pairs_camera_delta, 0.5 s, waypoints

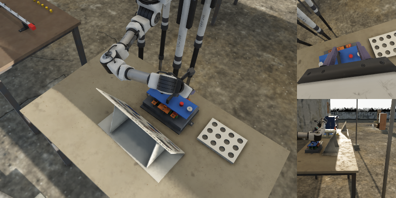R 175 -52 1047, 47 1 88, 71 58 -39, 59. Base. Camera 1839, 3 -58 -81

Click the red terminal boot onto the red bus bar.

done
